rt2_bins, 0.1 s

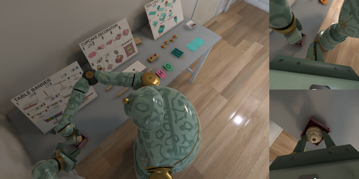R 548 -34 61, -1 1 -100, 15 -99 -1, 55. L 498 69 184, -35 -50 -79, -81 58 -1, 6. Base. Camera 217 258 1096, -4 -51 -86, -100 7 0

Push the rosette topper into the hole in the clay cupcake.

0 128 128 127 128 128 128 146 128 128 128 128 128 128 247 128 128 128
